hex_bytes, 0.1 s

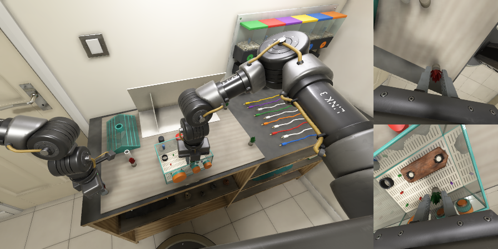R 24 575 310, 0 100 -1, 99 0 13, 27. L -307 586 204, 0 100 0, 56 0 -83, 24. Base. Head -9 49. Camera 1464, 0 75 66, 100 0 0

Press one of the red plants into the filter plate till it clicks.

8208716EB80B7E981DC198DA82573F7FE8047BFFDA800800800800800
